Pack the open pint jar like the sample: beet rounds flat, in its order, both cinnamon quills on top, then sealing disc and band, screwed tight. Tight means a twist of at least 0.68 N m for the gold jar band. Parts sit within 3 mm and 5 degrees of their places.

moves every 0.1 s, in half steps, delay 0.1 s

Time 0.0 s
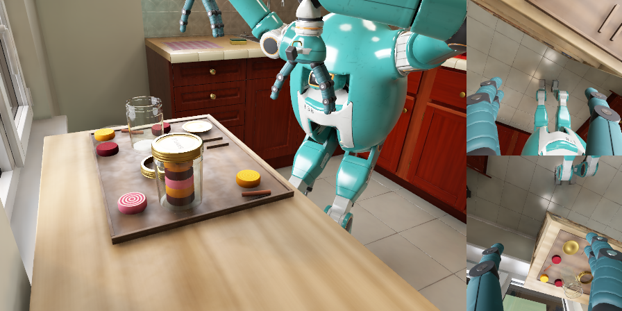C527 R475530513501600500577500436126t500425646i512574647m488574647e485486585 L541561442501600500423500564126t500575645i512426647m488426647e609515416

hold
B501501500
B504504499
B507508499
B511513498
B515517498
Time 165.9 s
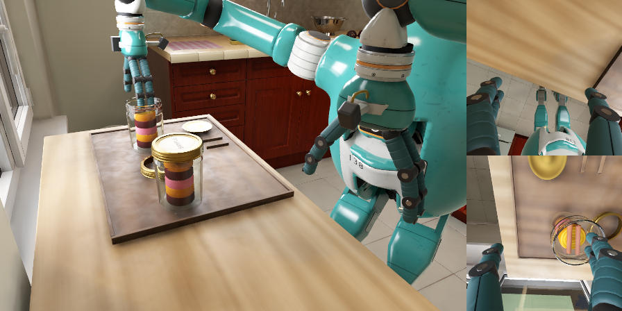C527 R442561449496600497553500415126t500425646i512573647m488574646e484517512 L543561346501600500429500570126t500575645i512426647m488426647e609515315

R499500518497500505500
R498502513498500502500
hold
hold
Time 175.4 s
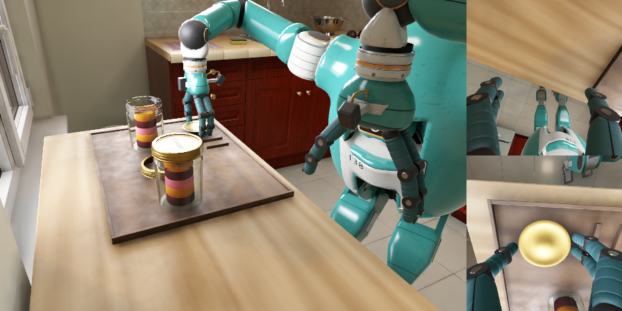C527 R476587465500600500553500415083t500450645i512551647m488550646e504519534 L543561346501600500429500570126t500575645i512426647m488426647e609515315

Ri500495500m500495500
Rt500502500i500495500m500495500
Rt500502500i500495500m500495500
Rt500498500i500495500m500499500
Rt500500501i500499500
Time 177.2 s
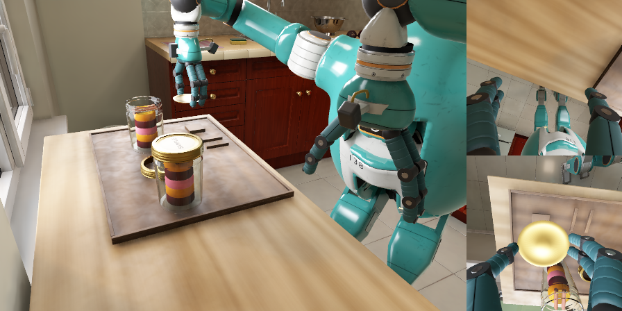C527 R471563460500600500558500418076t500451645i512545647m488544647e500518530 L543561346501600500429500570126t500575645i512426647m488426647e609515315

R448440449500494500500
R443450443500494500500
R440458440502494500500
R438466438500494500500
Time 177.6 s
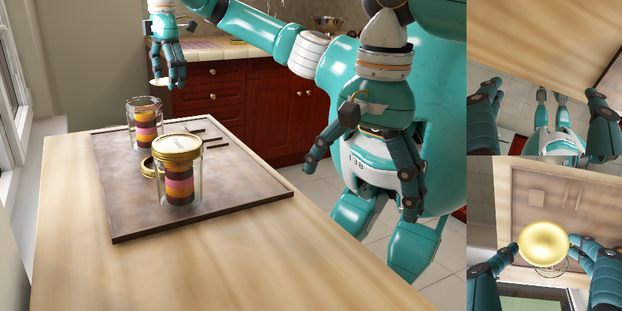C527 R459551448501600500561500421076t500451645i512545647m488544647e487516516 L543561346501600500429500570126t500575645i512426647m488426647e609515315

R440480440500494502500e462490426
R446494447500494502500
R460510461
R476526478
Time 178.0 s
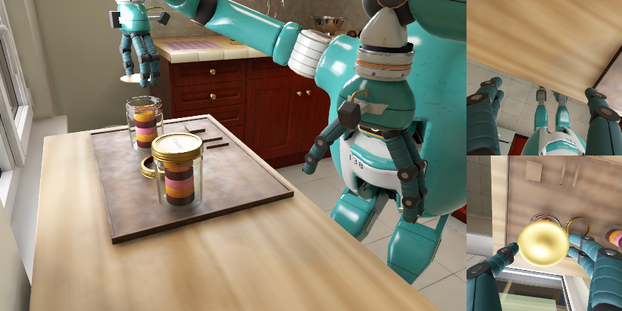C527 R447547435501600500565499424076t500451645i512545647m488544647e479514499 L543561346501600500429500570126t500575645i512426647m488426647e609515315

R490524490
R497516496
R500508500
hold
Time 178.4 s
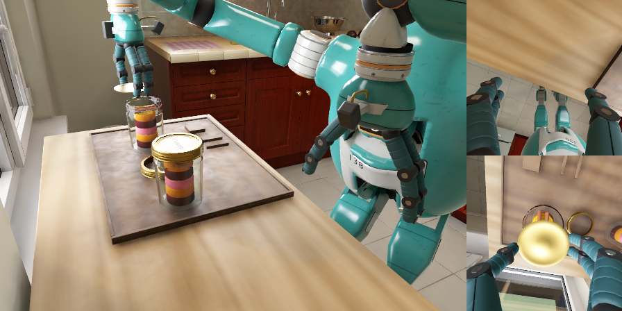C527 R445552433500600500565500424076t500451645i512545647m488544647e477516496 L543561346501600500429500570126t500575645i512426647m488426647e609515315

hold
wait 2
R512508508500498500500
R521518516
R519522517
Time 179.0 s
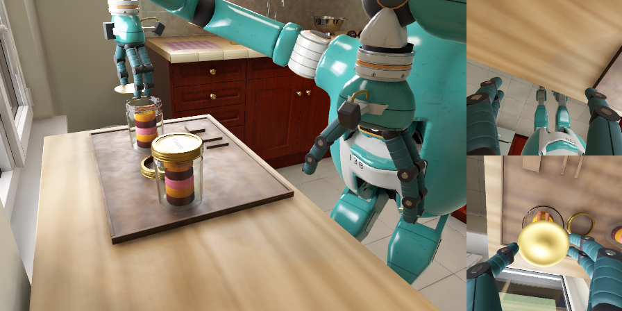C527 R446552434500600500565500424076t500451645i512545647m488544647e478516498 L543561346501600500429500570126t500575645i512426647m488426647e609515315

R512524512
R507524507
R502518502
R500514500
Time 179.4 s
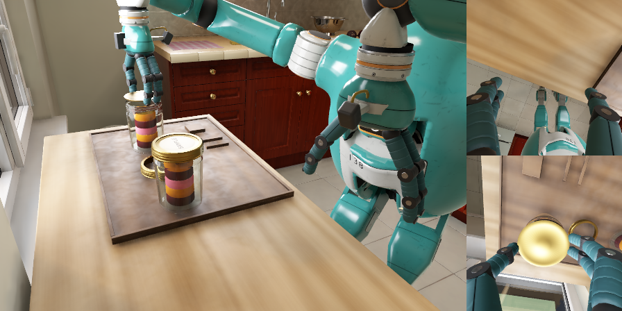C527 R449558437500600500566500424076t500451645i512545647m488544647e479517503 L543561346501600500429500570126t500575645i512426647m488426647e609515315

R500510500
hold
R500502500t500501500i500499500m500499500
hold
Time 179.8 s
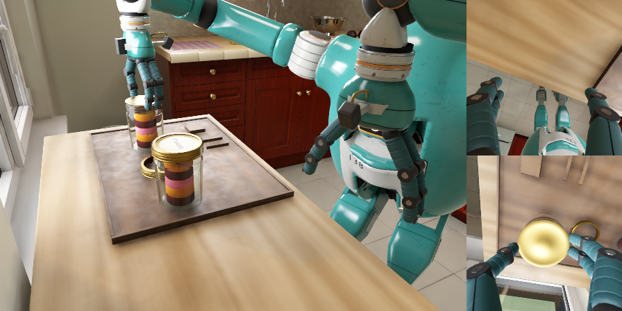C527 R449560437500600500565500424076t500451645i512545647m488544647e479517503 L543561346501600500429500570126t500575645i512426647m488426647e609515315

Rt500499500i500501500m500501500
Rt500498500i500502500m500502500
Rt500496500i500504500m500504500
Rt500495500i500505500m500505500
Ri500506500m500507500
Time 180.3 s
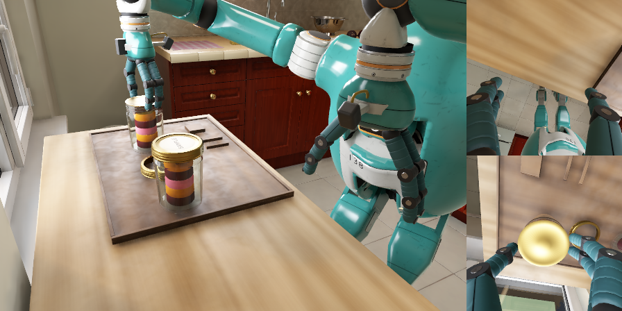C527 R449560437500600500565500424081t500448645i512548647m488547647e479517503 L543561346501600500429500570126t500575645i512426647m488426647e609515315

Rt500498500
hold
hold
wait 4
R501484496t500496500i500505500m500504500
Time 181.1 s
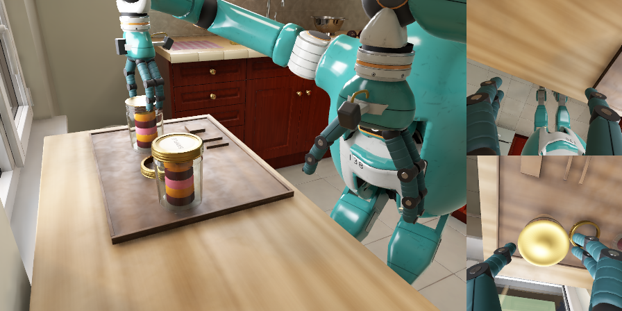C527 R449560437500600500565500424089t500446645i512552647m488553647e479517503 L543561346501600500429500570126t500575645i512426647m488426647e609515315

R504464489
R512450475i500504500m500504500
R521442460
R528440442e486482446
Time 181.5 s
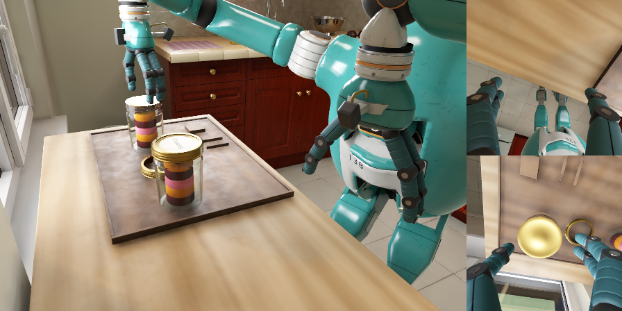C527 R450553434500600500565500424096t500442645i512556647m488556647e478516500 L543561346501600500429500570126t500575645i512426647m488426647e609515315

R532448431e488476437
R537474424
R539506424
R529546438
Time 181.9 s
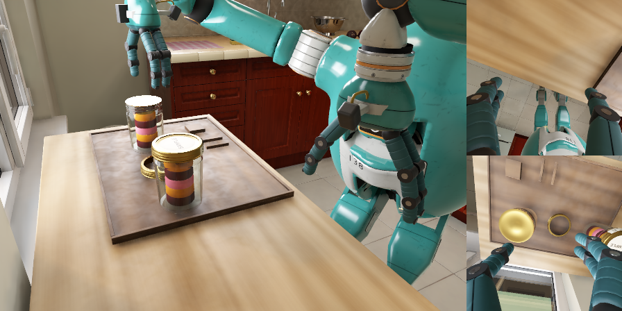C527 R457543420500600500566500424097t500442645i512557647m488557647e476512487 L543561346501600500429500570126t500575645i512426647m488426647e609515315

R521576458
R512592475
R506596487
R503590493e496520511
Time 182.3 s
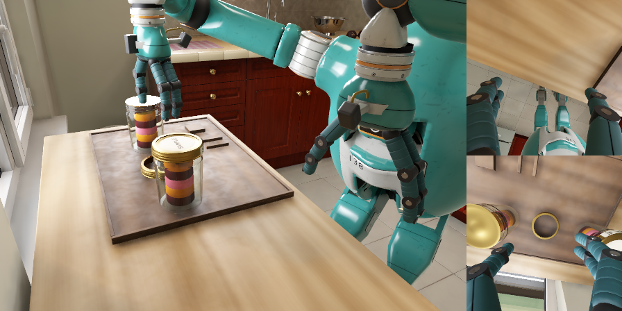C527 R463557410500600501565500424097t500442645i512557647m488557647e473516481 L543561346501600500429500570126t500575645i512426647m488426647e609515315

R502580498
R500562500
R500548500
R500532500
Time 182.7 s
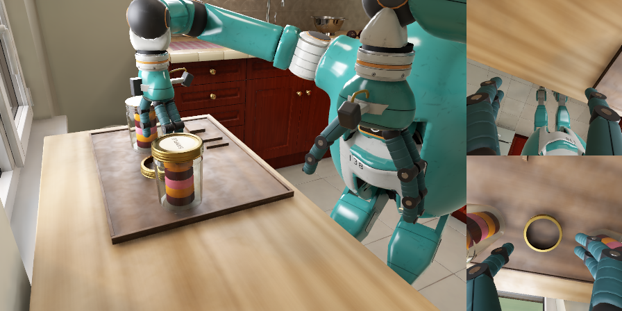C527 R463575409500600500565500424097t500442645i512557647m488557647e472520483 L543561346501600500429500570126t500575645i512426647m488426647e609515315

R500518500
R500506500
hold
hold
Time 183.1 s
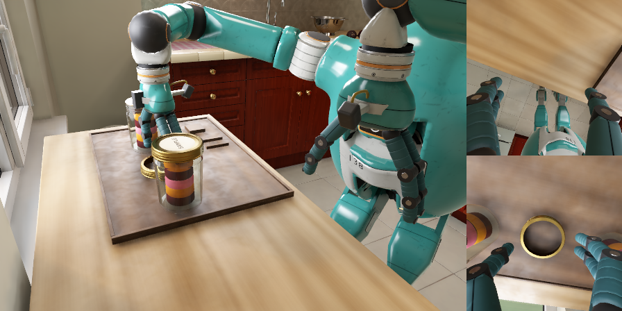C527 R463579409500600500565500424097t500442645i512557647m488557647e472522483 L543561346501600500429500570126t500575645i512426647m488426647e609515315

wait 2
R498510502t500502500i500498500m500498500
R497522505
R497530505
R498528500t500503500i500497500m500497500
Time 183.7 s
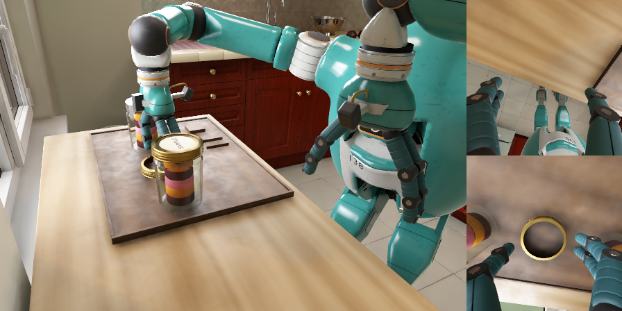C527 R463582409500600500565500424095t500443645i512556647m488556647e472523483 L543561346501600500429500570126t500575645i512426647m488426647e609515315

R500522500i500498500
R502514500i500498500
Ri500498500m500498500
R500502500t500503500i500496500m500496500
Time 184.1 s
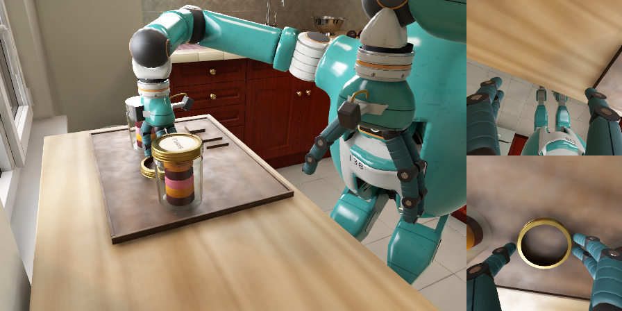C527 R463587409500600500565500424090t500446645i512554647m488553647e472524484 L543561346501600500429500570126t500575645i512426647m488426647e609515315

Rt500501500i500499500m500498500
Rt500504500i500497500m500496500
Ri500495500m500495500
Rt500503500m500495500
Rt500498500i500495500m500499500
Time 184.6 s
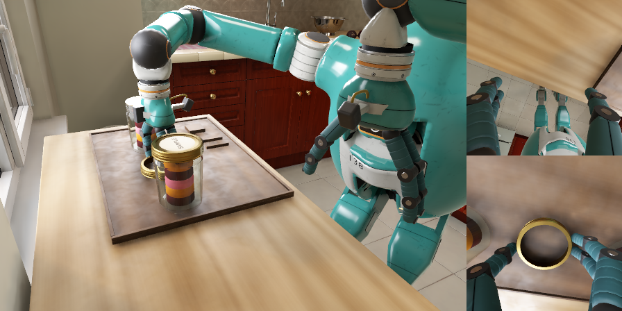C527 R463587409500600500565500424083t500449645i512549647m488549646e472524484 L543561346501600500429500570126t500575645i512426647m488426647e609515315

Rt500501500i500499500m500499500
Rt500505500i500498500m500497500
Rm500496500
Rt500506500i500497500m500495500
Ri500496500
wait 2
R500486500500498500500 L495490505t500492500i500508500m500508500
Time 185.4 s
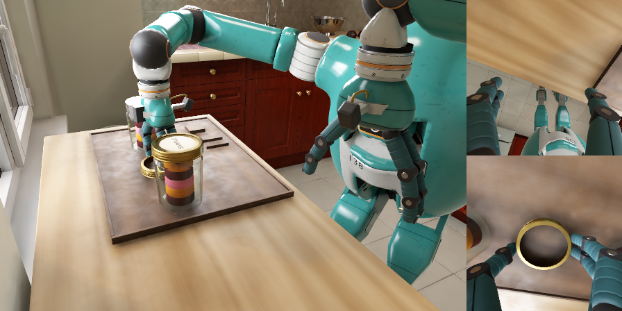C527 R463587409501600500565500424082t500449645i512548647m488548646e472524484 L543561346501600500429500570126t500575645i512426647m488426647e609515315

R500470500500490500500 L490482510502500500500t500491502i500502501m500502501
R500454500500472500500 L479478520516504499500t500489504i500509503m500509503
R498442502500456500500 L469482530534508498500t500498499i500504499m500504499
R499432504500444500500 L460486536551508499500i500507499m500507499
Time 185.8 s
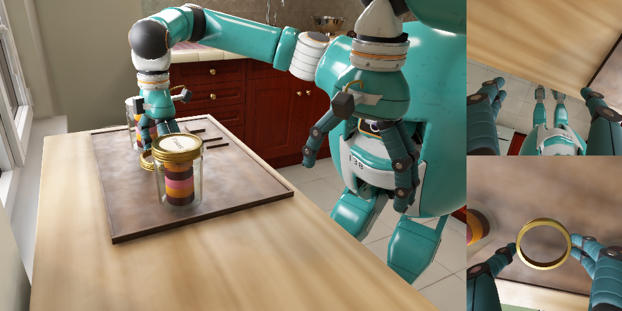C527 R463581409500600500573500431082t500449645i512548646m488548646e472523484 L540558349501600505429497571120t500567647i512430648m488430648e606515316

R497426505500438500500e506476499 L454488539563506499500i500500498m500500498
R494424511502436500500e506476499 L455490541565500500500t500499499i500502499m500502499
R493426516502434500500e507478503 L455494541565494500500t500497500
R490430524500434500500 L455494543563488499500t500494502i500506501m500506501
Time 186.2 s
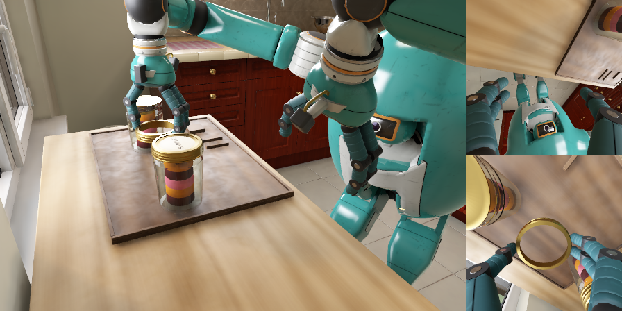C527 R462565411500600500595500470082t500449645i512548646m488548646e473518484 L531555358502588547432467565114t500567645i512436647m488436647e600524316

R483434532500434500500 L455496543560482497500t500484503i500513502m500513502
R479442542500436500500 L455498545558478497500t500497500i500502500m500502500
R477452551500436500500 L457500544556474496500t500493500i500505500m500505500
R472466560500434500500 L458500546552468493500t500508498i500493499m500493499
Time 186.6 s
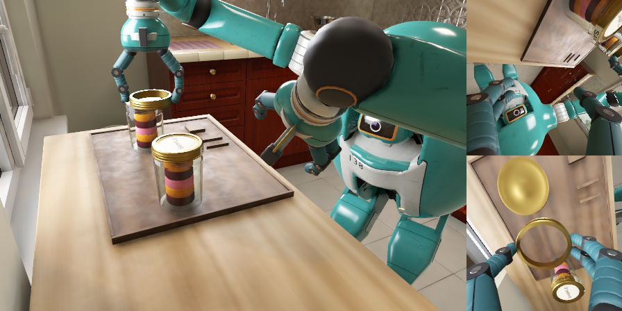C527 R458551418500600500598500520082t500449645i512548646m488548646e475515487 L520554369494558581425444535093t500555648i512445648m488445648e596537316

R469480565502434500500 L458500546547464489500
R470498560502440500500 L458500546545462488500i500494499m500494499
R475510551500448502500 L458500548540460485500
R481518538500462502500 L458500548533458482500e519526494
